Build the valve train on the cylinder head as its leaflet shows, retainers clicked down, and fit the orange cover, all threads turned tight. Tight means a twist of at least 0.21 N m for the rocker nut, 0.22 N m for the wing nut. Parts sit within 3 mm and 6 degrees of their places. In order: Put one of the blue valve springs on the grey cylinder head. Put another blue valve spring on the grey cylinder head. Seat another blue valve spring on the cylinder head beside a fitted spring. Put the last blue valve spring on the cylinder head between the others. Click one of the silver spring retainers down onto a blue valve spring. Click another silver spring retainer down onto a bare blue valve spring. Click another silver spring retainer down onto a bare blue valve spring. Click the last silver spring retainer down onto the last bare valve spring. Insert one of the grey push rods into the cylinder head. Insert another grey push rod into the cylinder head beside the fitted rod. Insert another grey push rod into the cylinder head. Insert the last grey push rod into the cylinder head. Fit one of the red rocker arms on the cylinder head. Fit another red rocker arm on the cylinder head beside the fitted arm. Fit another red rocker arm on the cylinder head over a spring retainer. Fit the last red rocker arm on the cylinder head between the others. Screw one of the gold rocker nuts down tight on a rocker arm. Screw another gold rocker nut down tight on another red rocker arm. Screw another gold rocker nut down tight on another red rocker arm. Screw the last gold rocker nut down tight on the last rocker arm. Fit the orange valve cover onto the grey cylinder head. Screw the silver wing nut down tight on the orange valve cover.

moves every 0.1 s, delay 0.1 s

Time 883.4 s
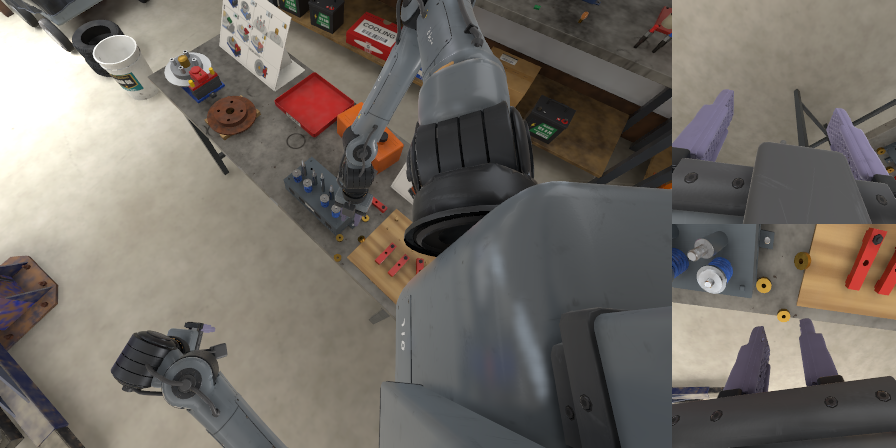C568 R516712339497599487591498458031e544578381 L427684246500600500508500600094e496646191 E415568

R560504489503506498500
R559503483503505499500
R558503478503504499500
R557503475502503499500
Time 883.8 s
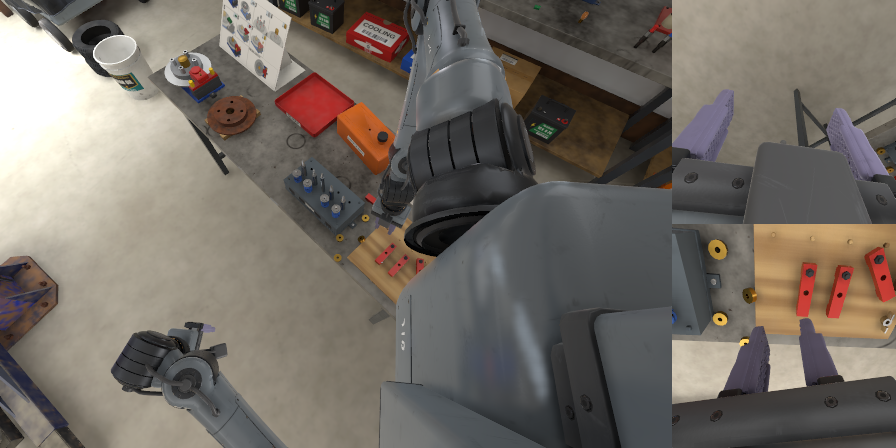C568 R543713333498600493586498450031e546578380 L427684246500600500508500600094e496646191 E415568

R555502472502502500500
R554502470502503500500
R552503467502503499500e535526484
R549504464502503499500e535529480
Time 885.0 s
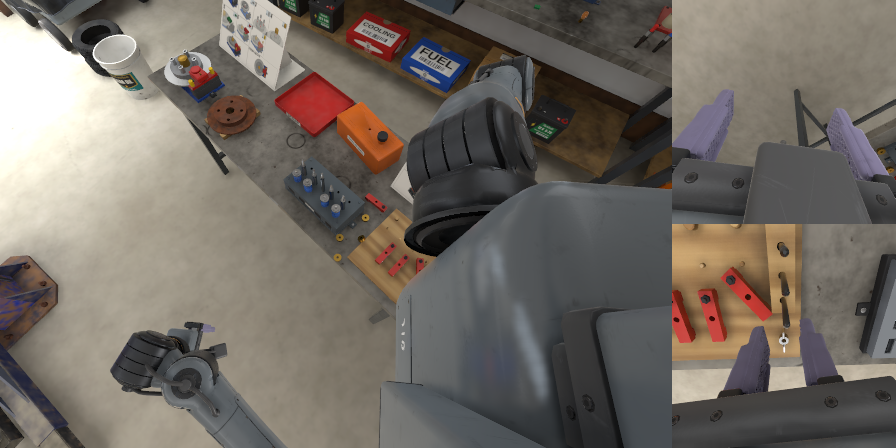C568 R583720299500600500581500441031e580605361 L427684246500600500508500600094e496646191 E415568

R499512500
R499523500
R499522499
R500517500
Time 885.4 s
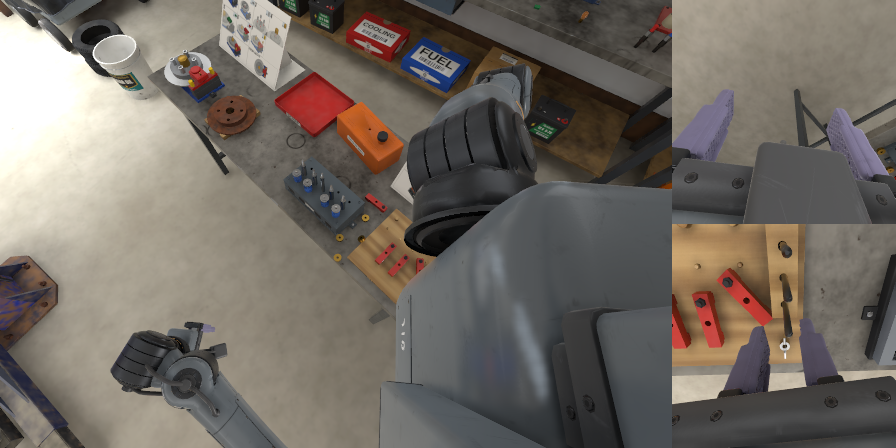C568 R583726299500600500581500441031e580607359 L427684246500600500508500600094e496646191 E415568

R500511500
R500506500
R500503500
hold
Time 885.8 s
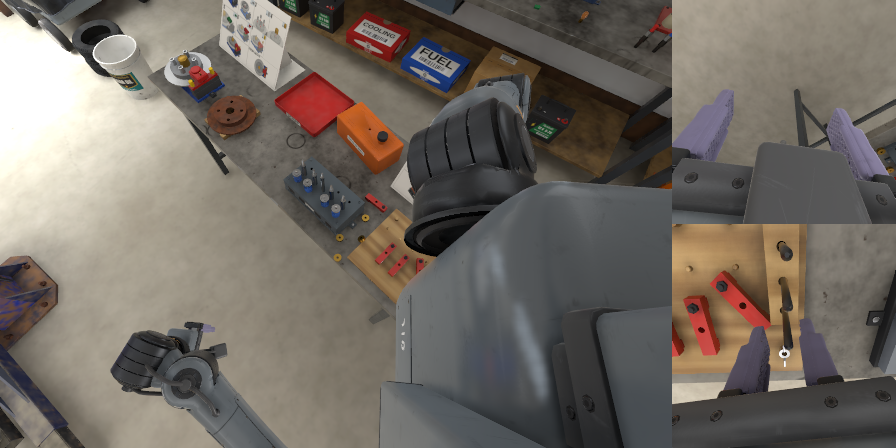C568 R583731299500600500581500441031e580610357 L427684246500600500508500600094e496646191 E415568

hold
hold
R500499500500500500469
hold
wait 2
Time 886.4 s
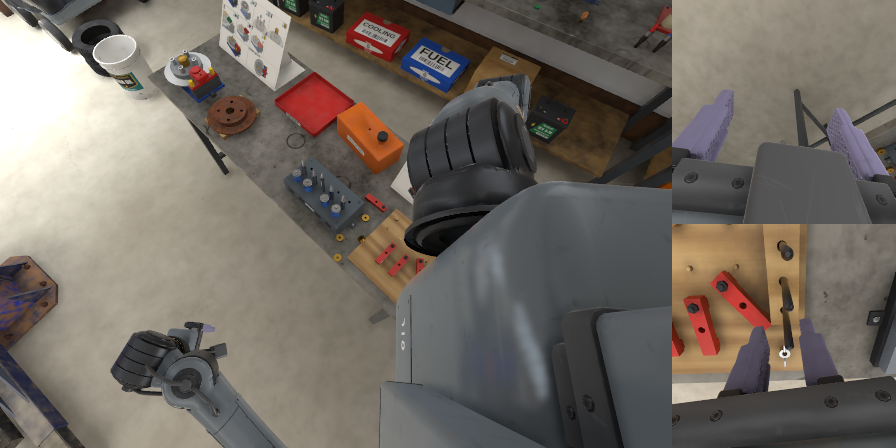C568 R583731299500600500580500441031e580610357 L427684246500600500508500600094e496646191 E415568

hold
hold
hold
hold
R500491500
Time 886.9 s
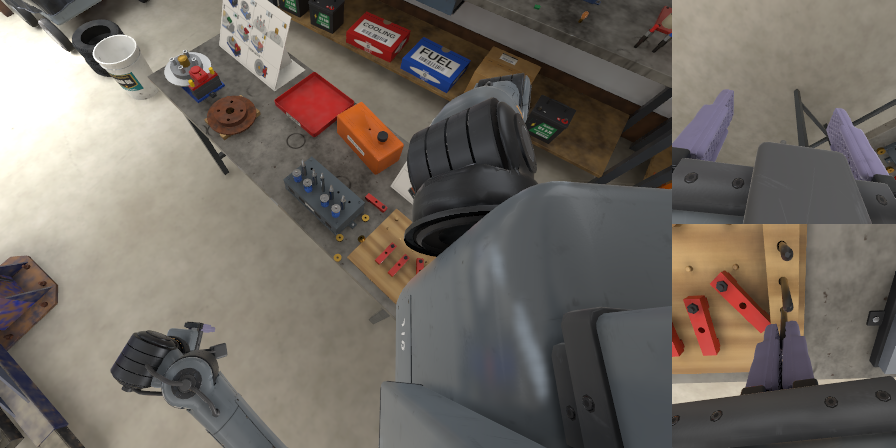C568 R583731299500600500580500441007e580610357 L427684246500600500508500600094e496646191 E415568

R500474500
R501457503500501500500
R501447508
R501448513e483473523
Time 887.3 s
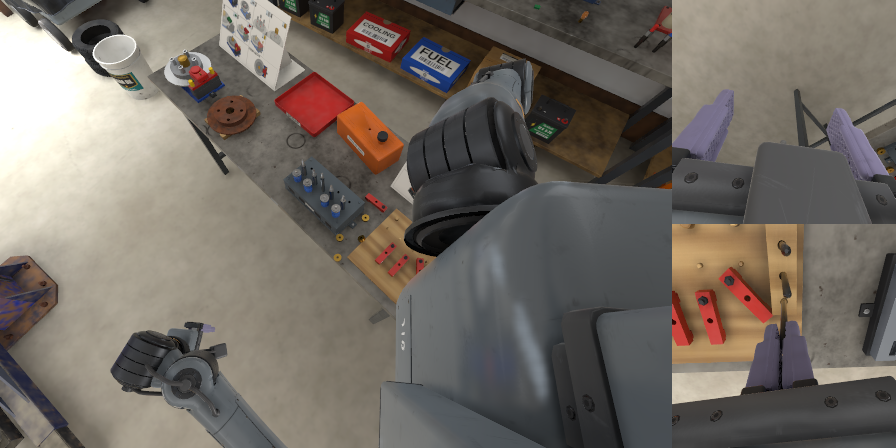C568 R583720299500600499580499440007e579604361 L427684246500600500508500600094e496646191 E415568

R500457518e477476522
R493472528500501500500
R486488541500502500500
R476498549500502501500
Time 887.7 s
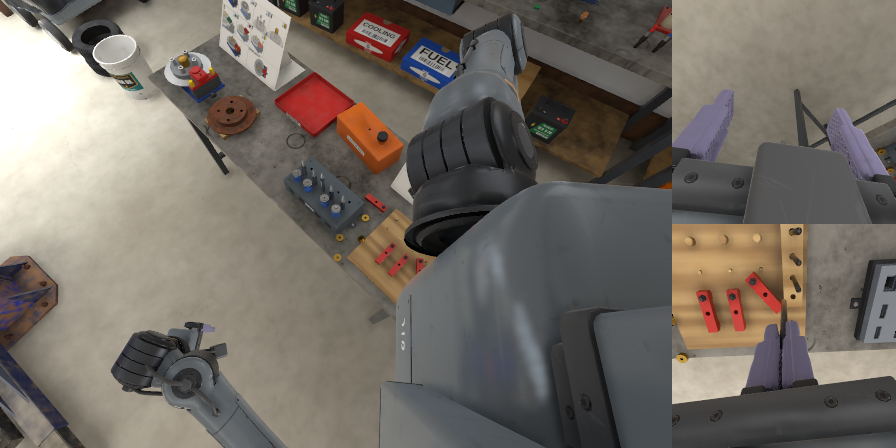C568 R582701308501600499580499440007e570592372 L427684246500600500508500600094e496646191 E415568

R469500550500502500500
R463501547500502500500
R459501544500502500500
R457500542
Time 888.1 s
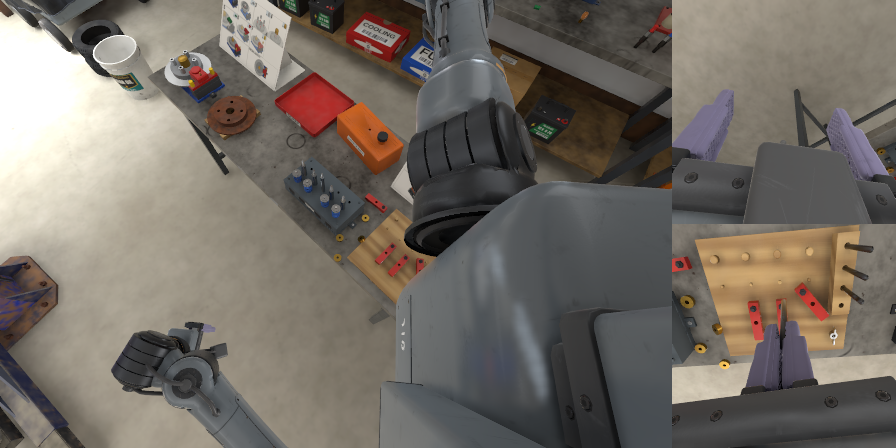C568 R569701329500600500578500437007e550577380 L427684246500600500508500600094e496646191 E415568

R455500540500502500500
R453500538
R452500535499502500500
R450501533499503500500
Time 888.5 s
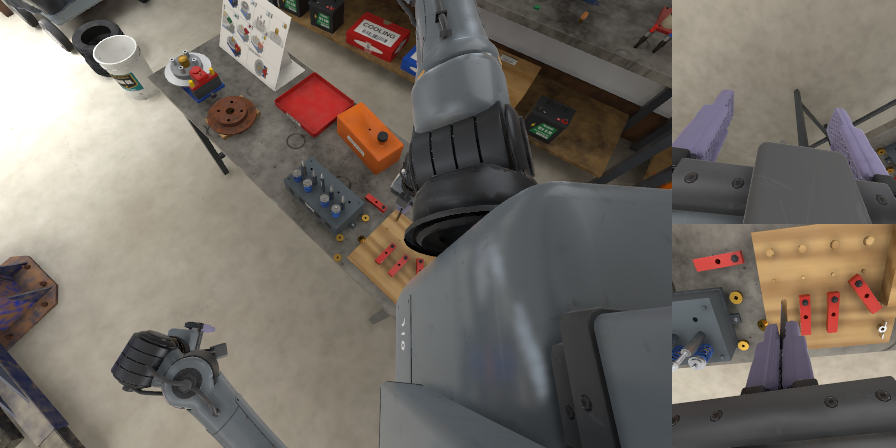C568 R549701347499600500576500435007e537563381 L427684246500600500508500600094e496646191 E415568

R449501531500503500500
R449501530500503500500
R452501530500503500500
R462505525500503500500
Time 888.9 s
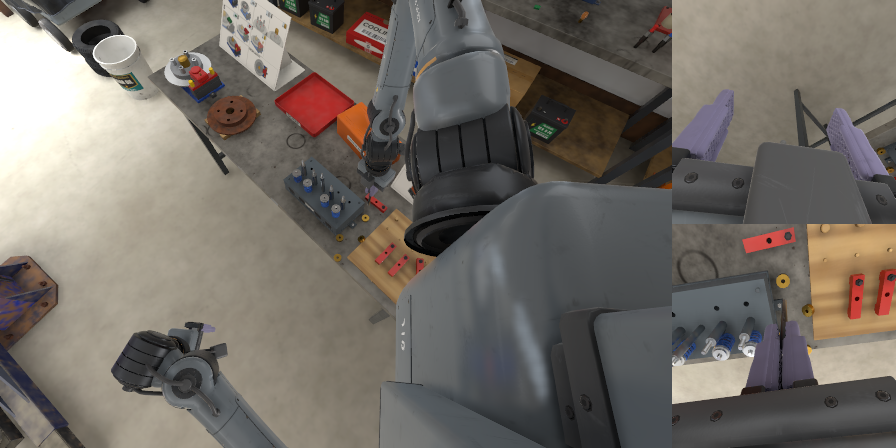C568 R526701361499600499573500432007e534558381 L427684246500600500508500600094e496646191 E415568

R477512518501503500500
R489514510
R496510503500500500500
R499505501
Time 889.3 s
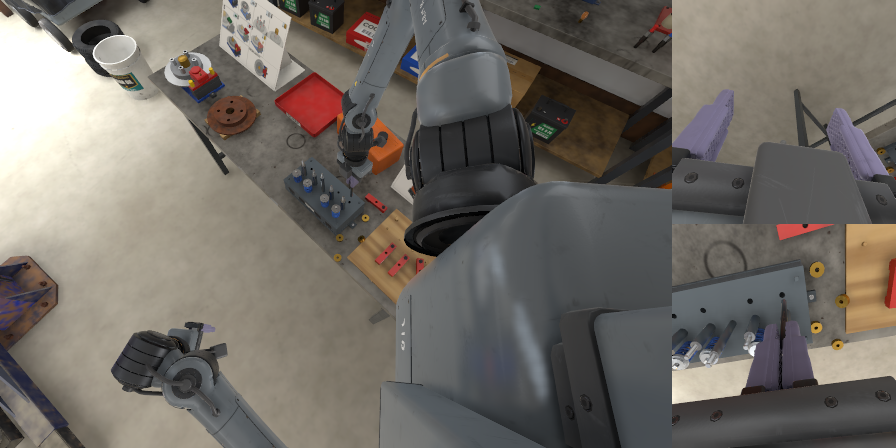C568 R515705370500600499570500429007e537564381 L427684246500600500508500600094e496646191 E415568

hold
hold
hold
R499511499500500501500
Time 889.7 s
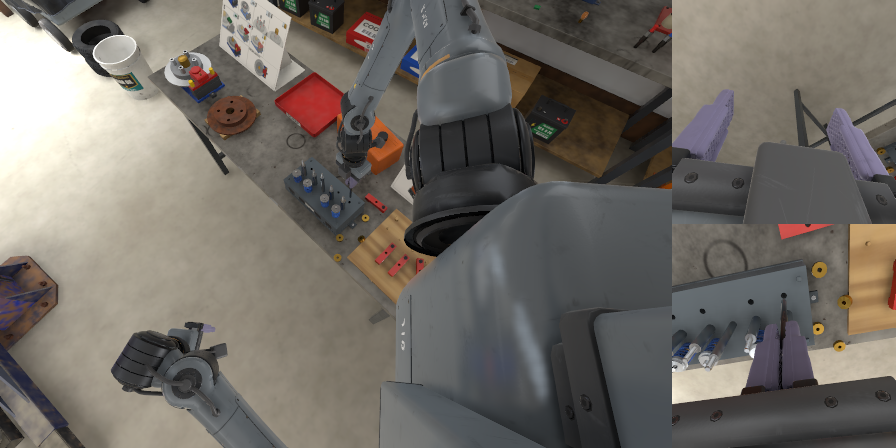C568 R514707370500600499570500429007e537566381 L427684246500600500508500600094e496646191 E415568

R498522498
R499524497499500501500
R499522500
R500524501
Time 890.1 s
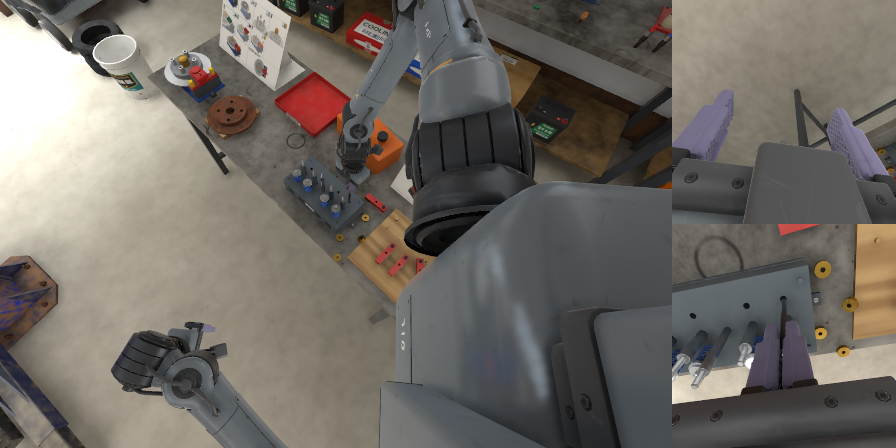C568 R514715370498600498570500429007e541574381 L427684246500600500508500600094e496646191 E415568

R500528499
R500526499
R500520500
R499513500
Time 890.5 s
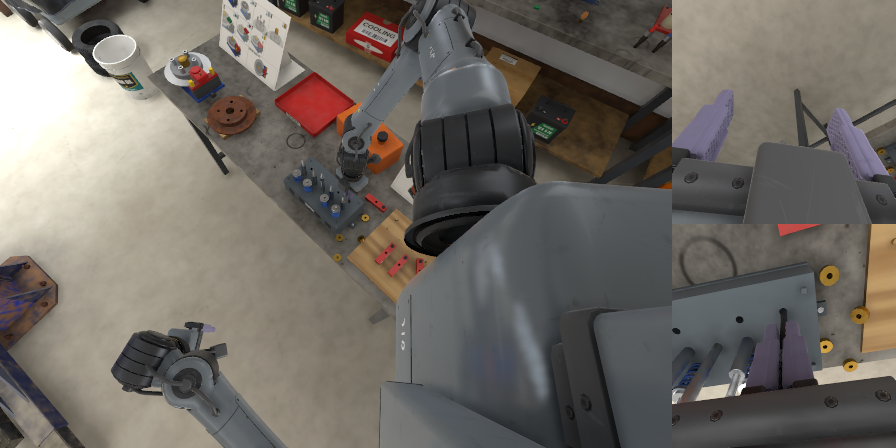C568 R514727370498600498570500429007e547588379 L427684246500600500508500600094e496646191 E415568

R500507500
hold
R500501500
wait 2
R500500500
hold
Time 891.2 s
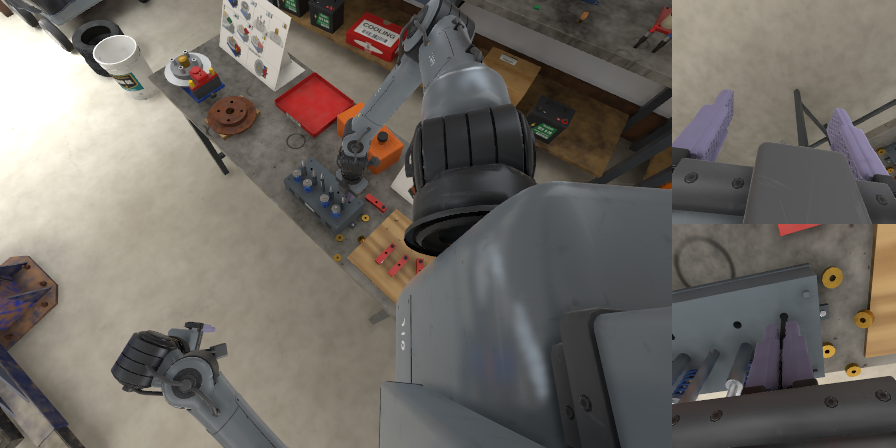C568 R514729370498600498570500429007e548592378 L427685246500600500508500600094e496646191 E415568

hold
hold
R500500500500500500519
hold
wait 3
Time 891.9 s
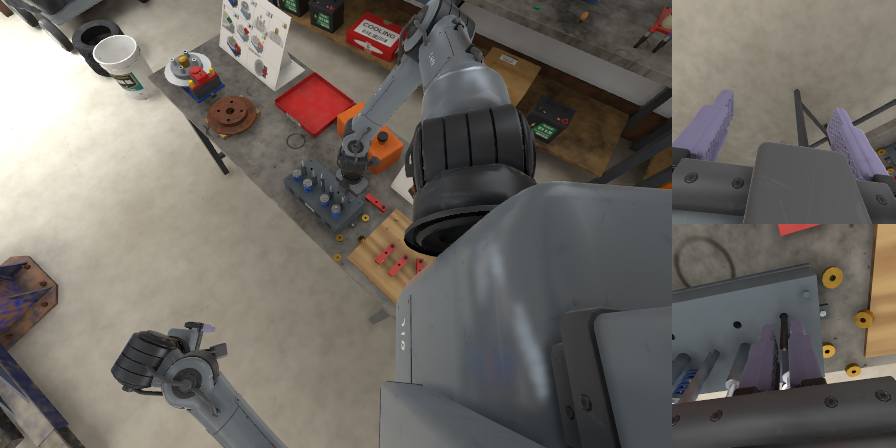C568 R514729370498600498570500429022e548592378 L427684246500600500508500600094e496646191 E415568

hold
R501495499
R502483499
R507474496
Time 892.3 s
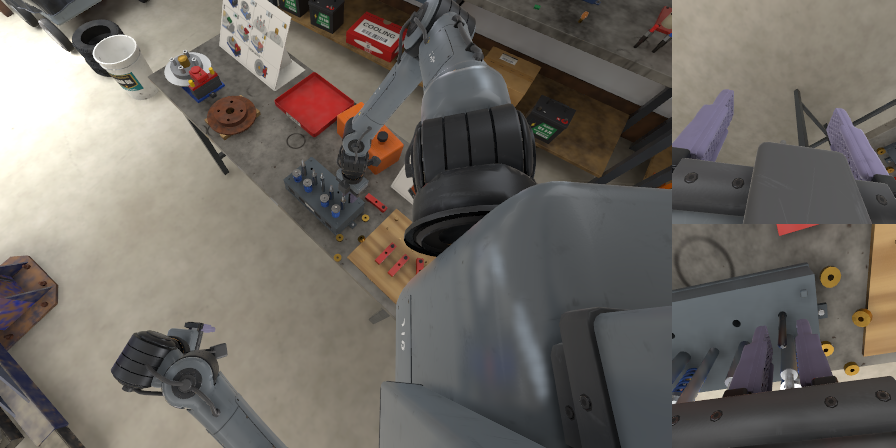C568 R514727369498600498570500429026e547591378 L427684246500600500508500600094e496646191 E415568

R519475485
R531482473500501500500
R538491467500502500500
R542496465500502500500
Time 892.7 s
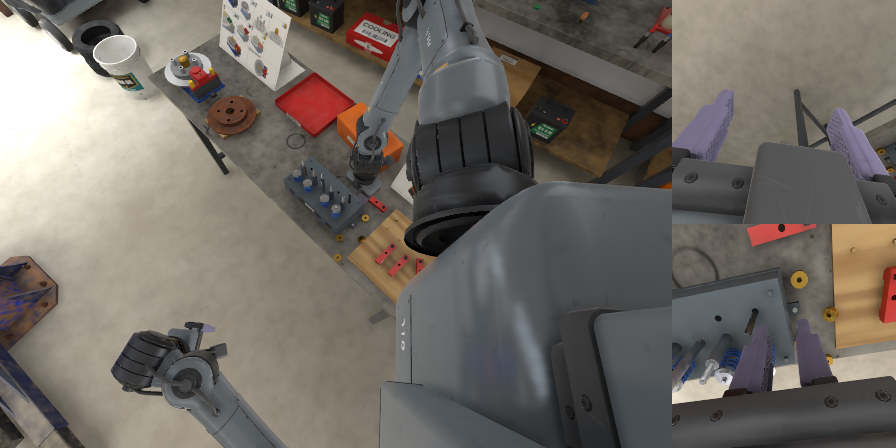C568 R524718361498600499570500428026e544577381 L427684246500600500508500600094e496646191 E415568

R544497465500502500500
R546497469500502499500
R549497476500502499500
R552498481500502500500
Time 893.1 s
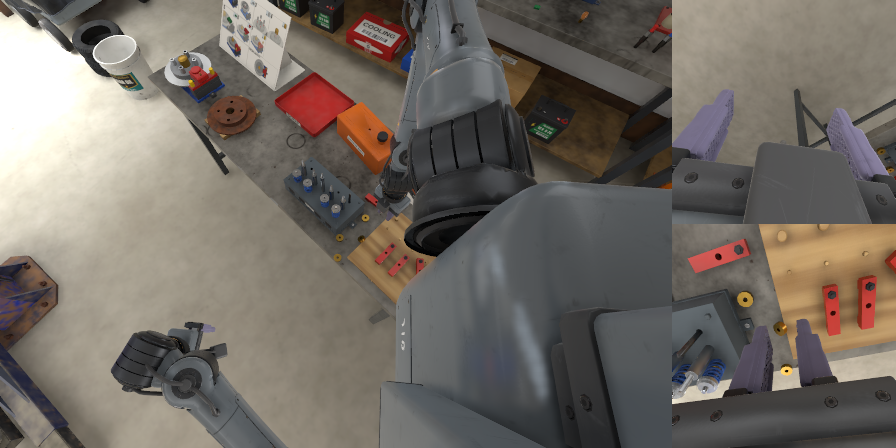C568 R544716347499600499567500426026e545577381 L427684246500600500508500600094e496646191 E415568

R553499479501502500500
R551500473501502500500
R548501467500502500500
R544503463
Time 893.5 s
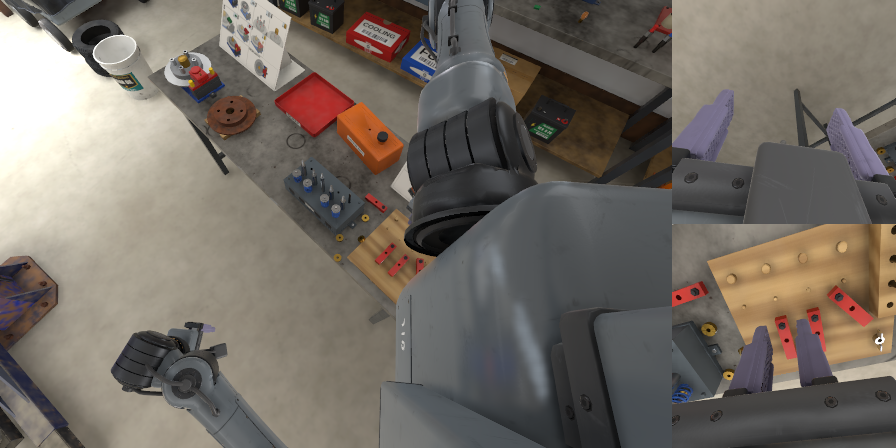C568 R567716336499600500565500424026e553582379 L427684246500600500508500600094e496646191 E415568

R540504459500501500500
R536504456501502500500e534528480
R530505455
R521508458500501500500
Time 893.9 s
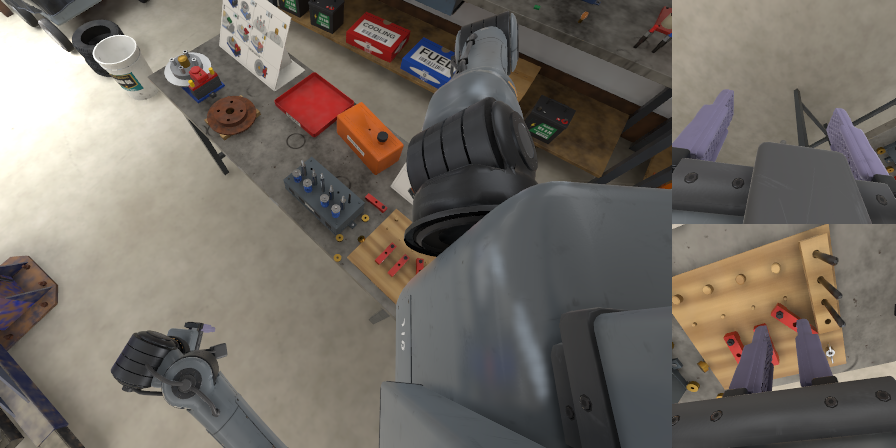C568 R585718317500600500563500422026e569593372 L427684246500600500508500600094e496646191 E415568

R514511468
R506511480
R502506491
hold
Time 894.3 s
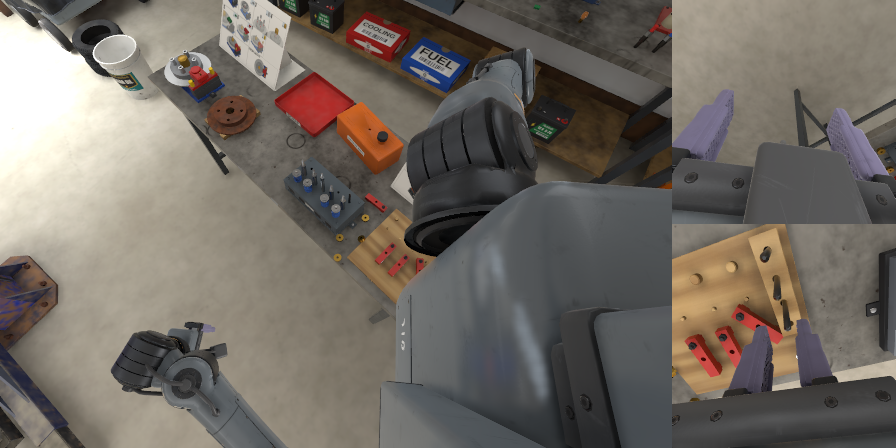C568 R590722305500600500563500422026e579603362 L427684246500600500508500600094e496646191 E415568

R500500501
hold
R499503501
R498511501500501500500
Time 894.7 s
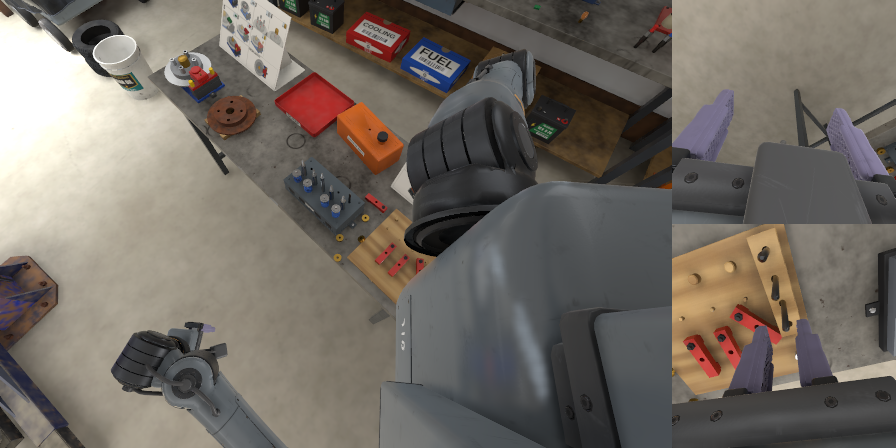C568 R590722305500600500563500422026e579603362 L427684246500600500508500600094e496646191 E415568

R498517501
R499517500
R499514501
R500509501
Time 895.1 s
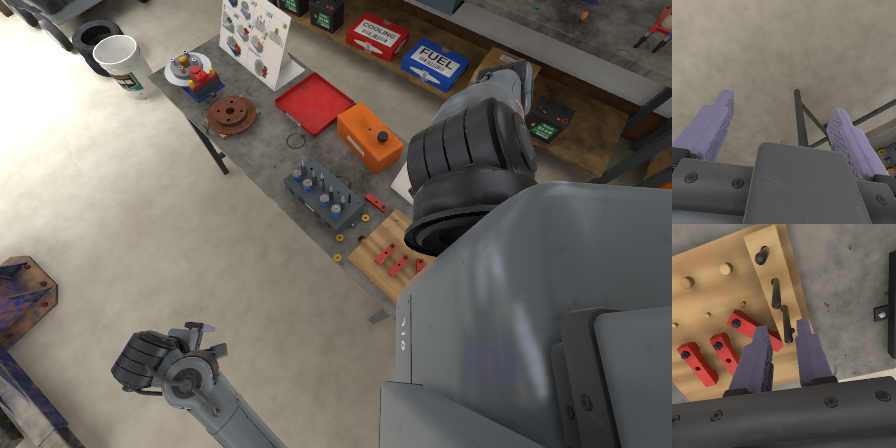C568 R589729305500600500562500421026e580606360 L427684246500600500508500600094e496646191 E415568

R500505500
hold
R500501500
hold
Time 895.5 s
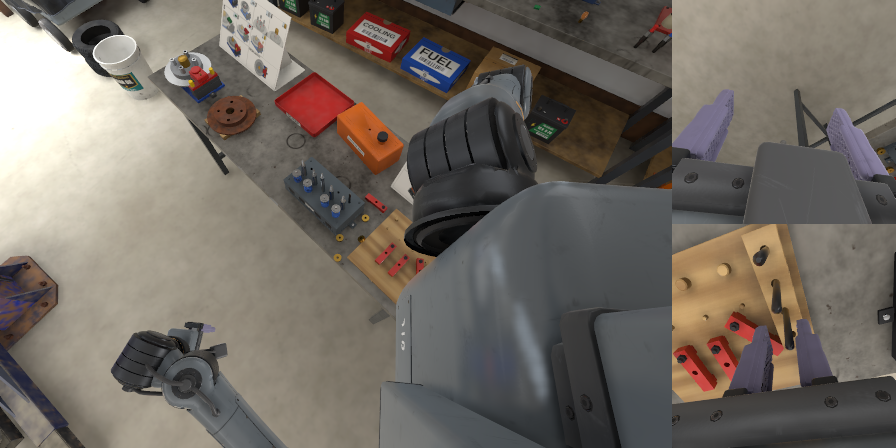C568 R589731305500600500562500421026e580608359 L427684246500600500508500600094e496646191 E415568

hold
R500500500500500500474
hold
hold
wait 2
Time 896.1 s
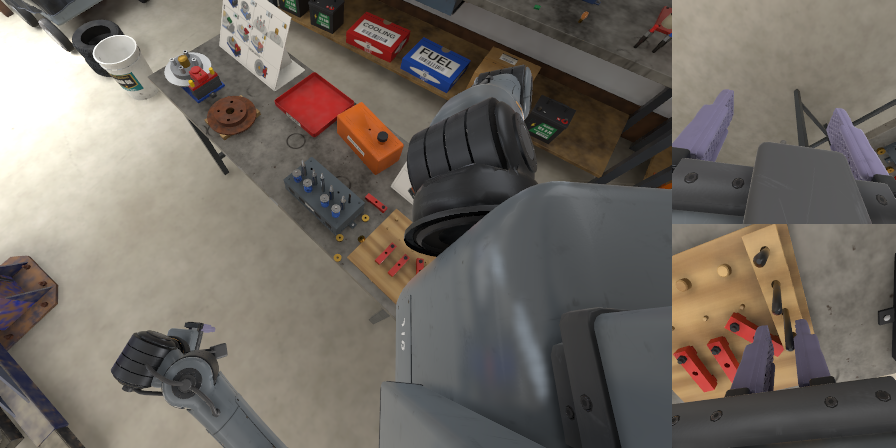C568 R589731305500600500562500421016e580608359 L427684246500600500508500600094e496646191 E415568

hold
R500493500
R500476500
R501462503
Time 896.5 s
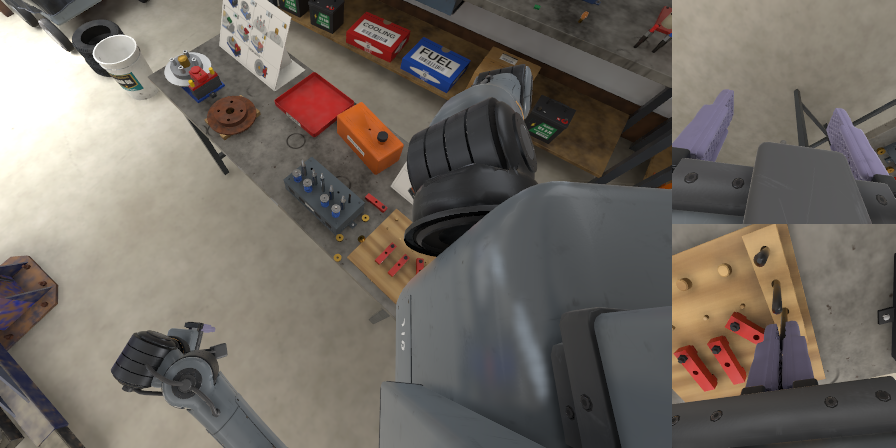C568 R589730305500600500562500421007e580607359 L427684246500600500508500600094e496646191 E415568

R501456511500500500500
R500459521e476474525
R499470533e468475525
R495481543500499500500
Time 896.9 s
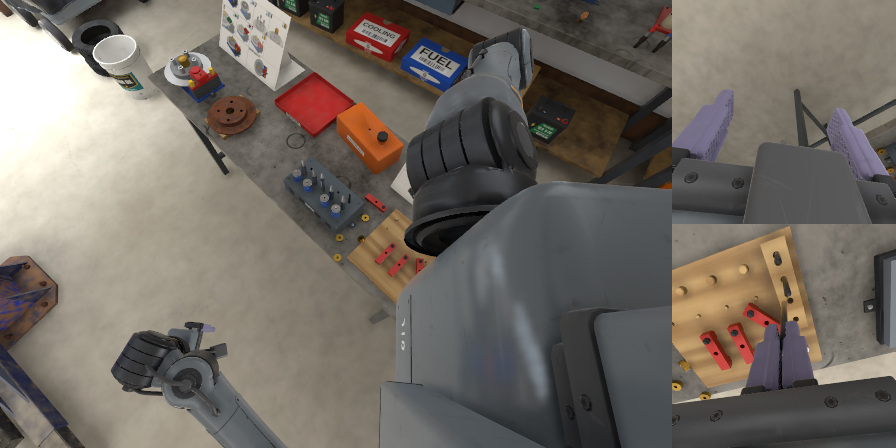C568 R590712310501600500562500421007e574596368 L427685246500600500508500600094e496646191 E415568

R492490552
R486496557500499500500
R477497556500498500500
R469496552500498500500
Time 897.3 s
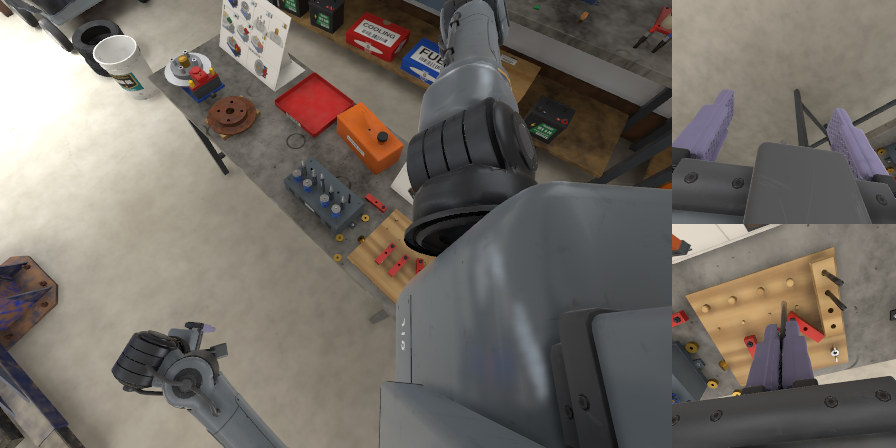C568 R586707332500600500563500422007e558583378 L427685246500600500508500600094e496646191 E415568

R463496548499498500500
R459496543499498500500
R454496539500498500500
R451496536500498500500
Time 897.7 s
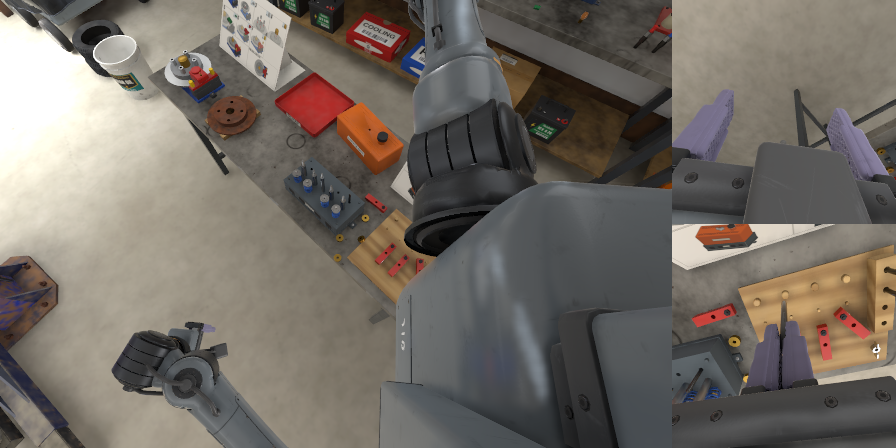C568 R570705354500600499565499424007e543570381 L427685246500600500508500600094e496646191 E415568

R450496534500498500500
R448497531500498500500
R446498527500498500500
R444498523500498500500
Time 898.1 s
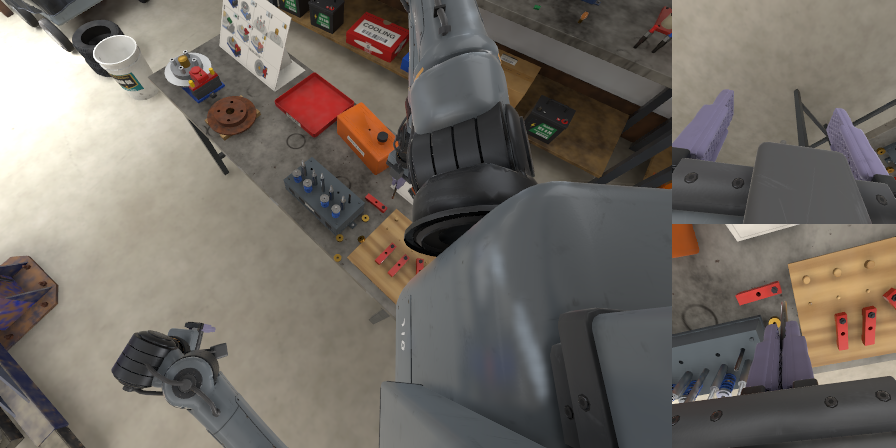C568 R547703369500600499568499426007e534560381 L427685246500600500508500600094e496646191 E415568

R443499519500498500500e494497499
R442501514500498500500e496505500
R444502510e502511501
R450503507500499501500e508518502
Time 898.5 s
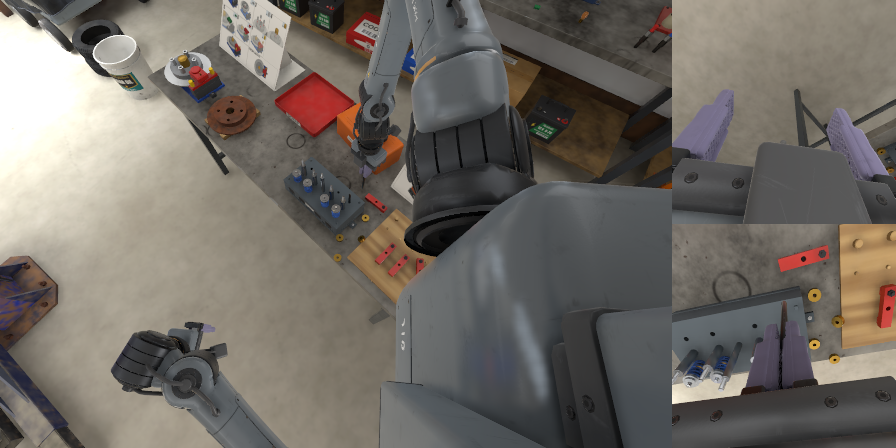C568 R522703378500600499570499429007e532558381 L427684246500600500508500600094e496646191 E415568

R462507504e513524503
R477510502e514525502
R491508500
R498505499
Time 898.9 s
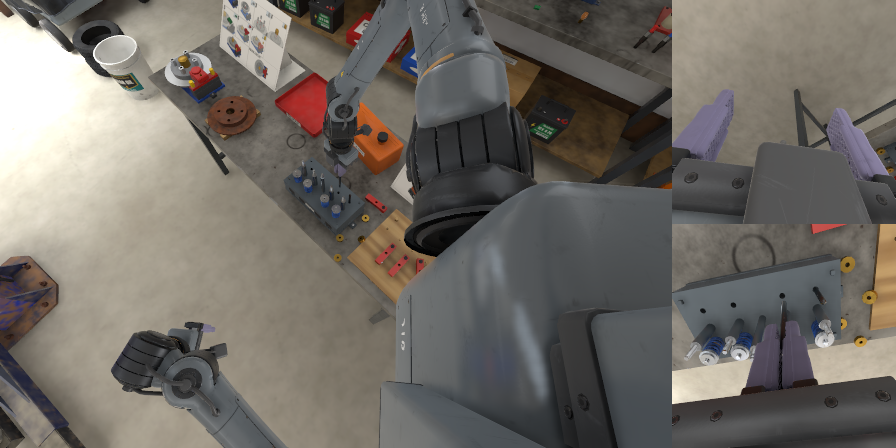C568 R505706380500600499571499429007e537568382 L427685246500600500508500600094e496646191 E415568

hold
hold
hold
R499511501
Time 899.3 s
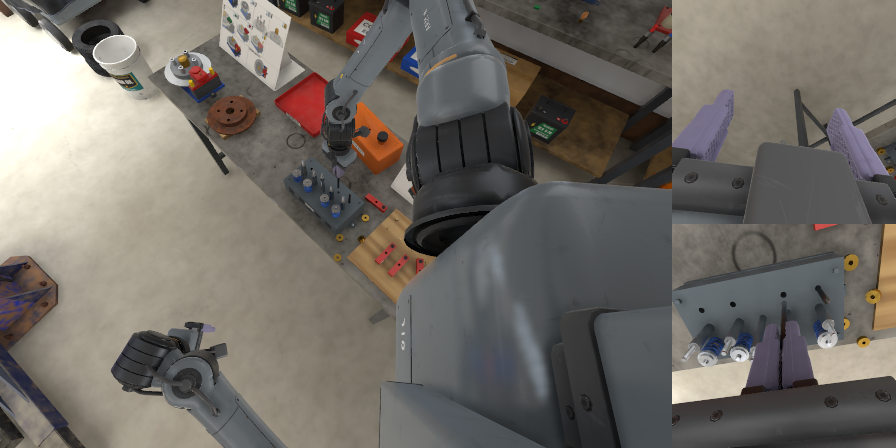C568 R504707380499600499571500429007e538570382 L427684246500600500508500600094e496646191 E415568

R499521501
R500524499501500500500
R500522500
R500524500
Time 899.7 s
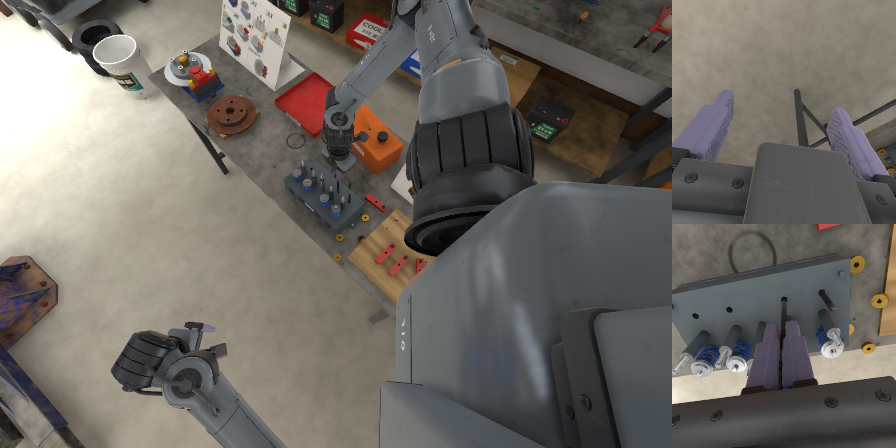C568 R504714380499600499571500429007e543580381 L427684246500600500508500600094e496646191 E415568

R500528500
R500526499500500500500
R500521500
R499513501
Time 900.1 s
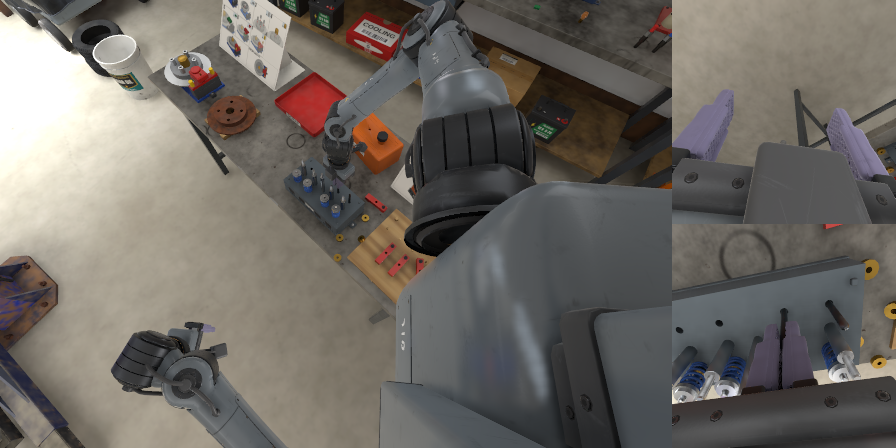C568 R504726380500600499571500429007e548595377 L427684246500600500508500600094e496646191 E415568

R500506500
R500502500
hold
hold
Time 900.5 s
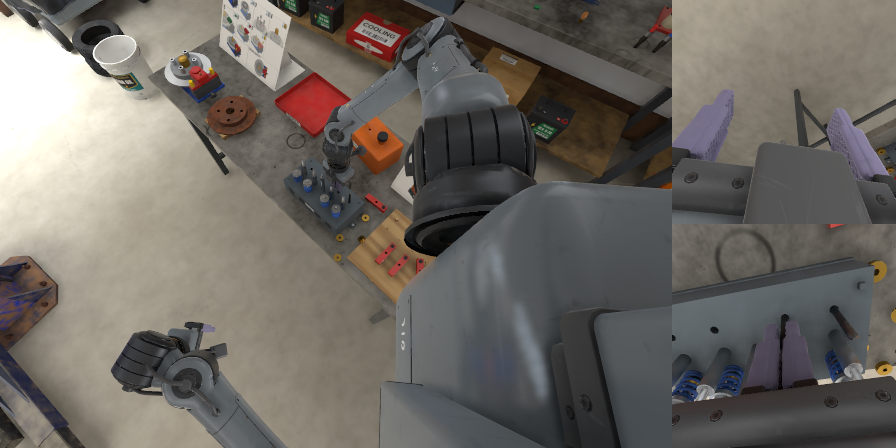C568 R504729380500600499571500429007e548599375 L427684246500600500508500600094e496646191 E415568

R500500500
hold
hold
hold
R500500500500500500519
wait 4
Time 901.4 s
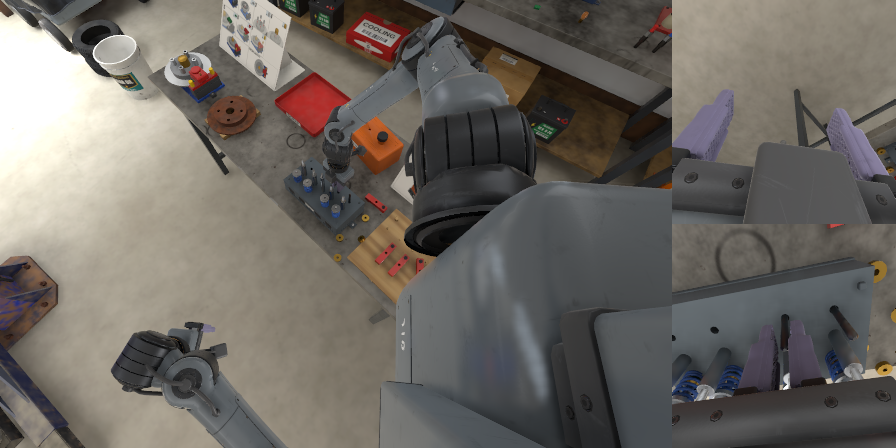C568 R504729380500600499571500429022e548599375 L427684246500600500508500600094e496646191 E415568

hold
R501495499
R503482499
R510474495
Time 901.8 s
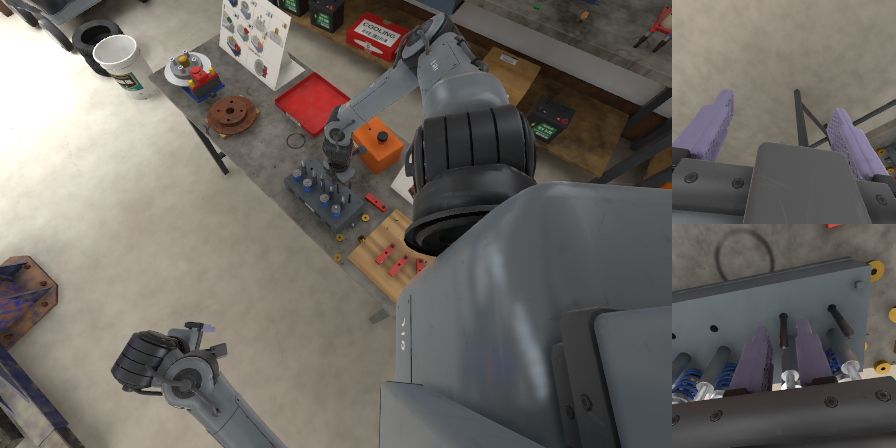C568 R505727379500600499571500429026e548598376 L427684246500600500508500600094e496646191 E415568

R526477483500501500500
R540485469
R548490463500501500500
R549493463500502500500
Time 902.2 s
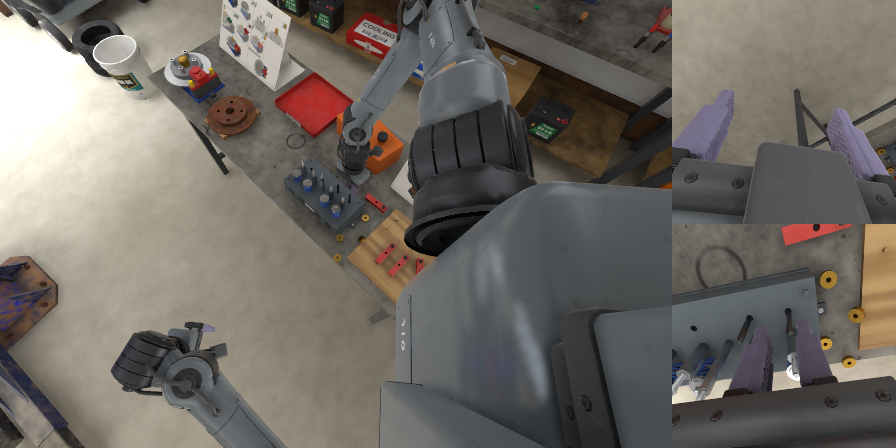C568 R518718370500600500570500429026e545580380 L427684246500600500508500600094e496646191 E415568

R550494463
R551495463500502500500
R551496463500502500500
R552497465499502500500
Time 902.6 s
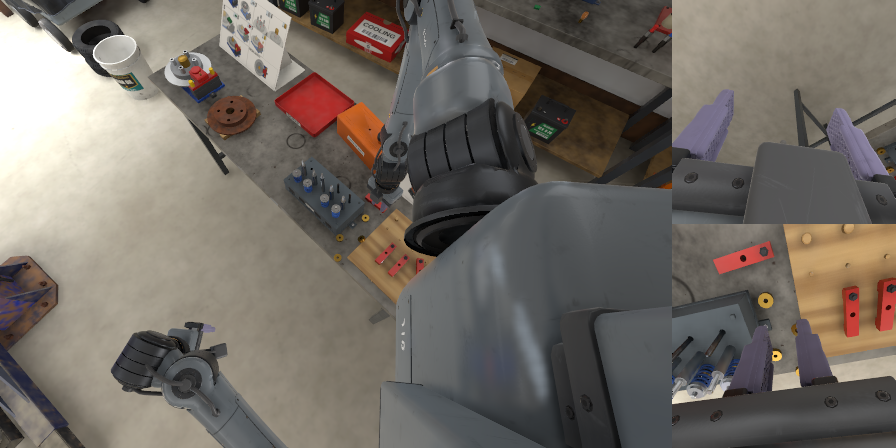C568 R540716353500600500568500426026e543574381 L427684246500600500508500600094e496646191 E415568

R555498471500502500500
R556500474500502500500
R555501470500502500500e528520492
R551503464500502500500e531525489
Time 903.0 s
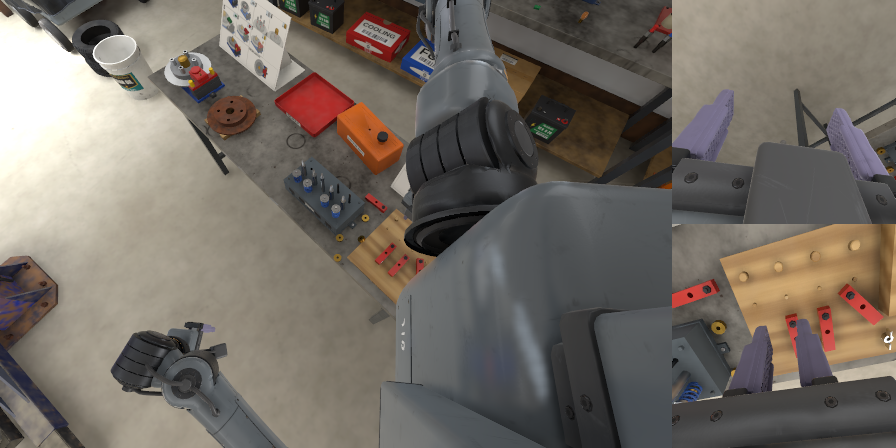C568 R565715340500600500565500424026e551579380 L427684246500600500508500600094e496646191 E415568

R545505458500502500500e534528485
R544505456e536529481
R541507457500501500500e539527477
R538509463500501500500
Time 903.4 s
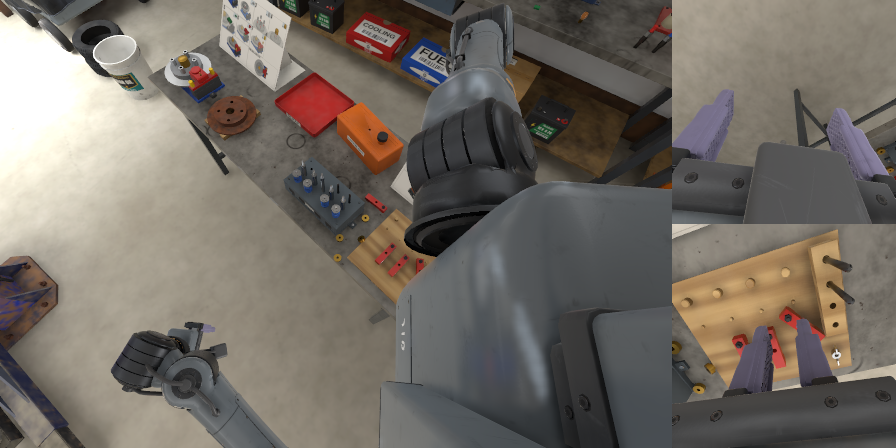C568 R585718321500600500563500423026e566591373 L427685246500600500508500600094e496646191 E415568

R529511474
R518511485500501500500
R508506494
hold
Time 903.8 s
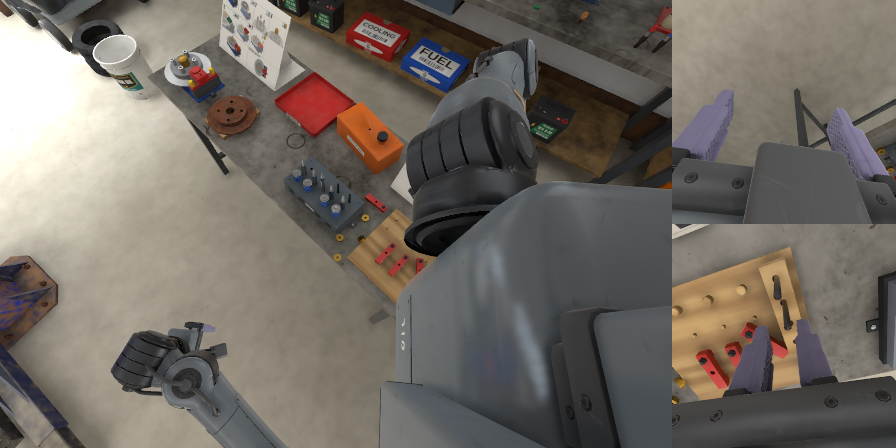C568 R596722311500600500562500422026e579600364 L427684246500600500508500600094e496646191 E415568

hold
hold
R497500500
R496501501500500501500
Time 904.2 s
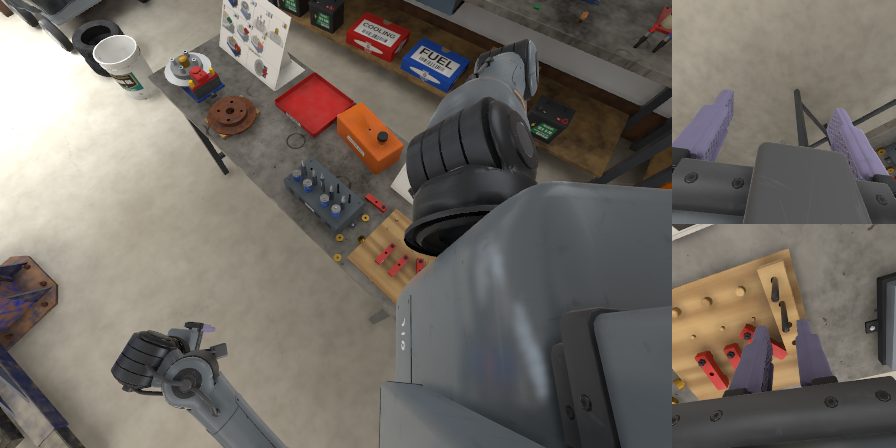C568 R597722311500600500562500422026e579600364 L427684246500600500508500600094e496646191 E415568

R497509501
R499517500
R499518499
R500515500
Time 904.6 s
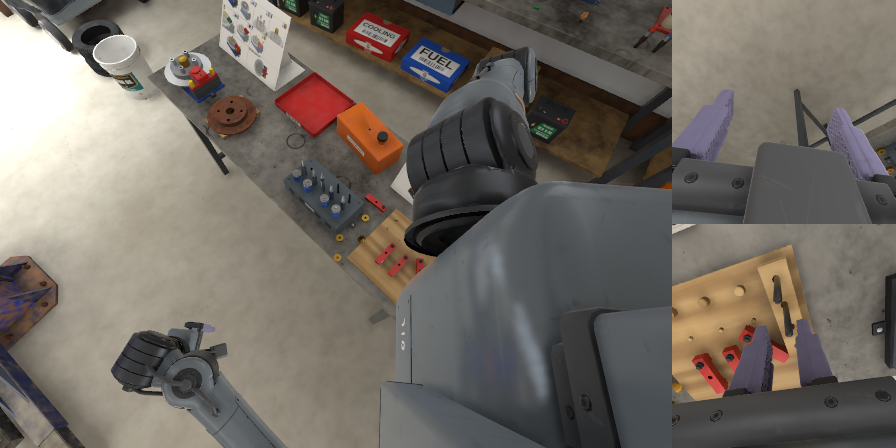C568 R595727311499600500562500422026e579602362 L427684246500600500508500600094e496646191 E415568

R500511500
R500507500
hold
hold
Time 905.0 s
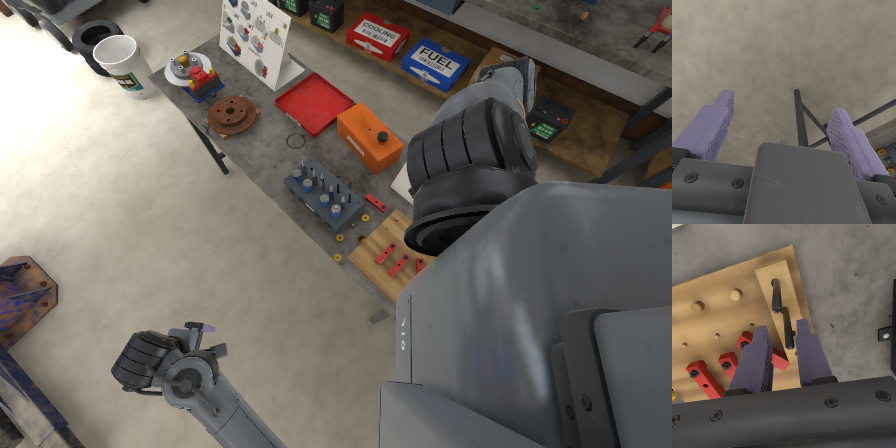C568 R595731311499600500562500422026e580605360 L427684246500600500508500600094e496646191 E415568

R500500500
hold
R500500500500500500474
hold
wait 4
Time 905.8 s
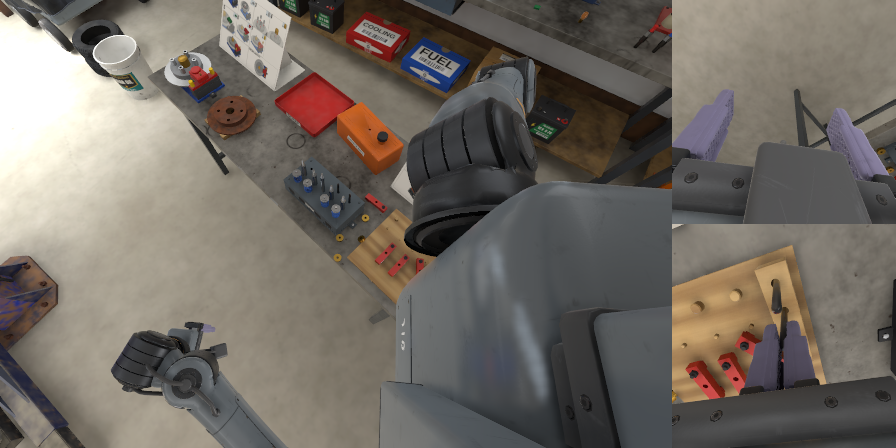C568 R595731311500600500562500422007e580605360 L427684246500600500508500600094e496646191 E415568

R500497500
R500482500
R500467501
R497465508e487480517
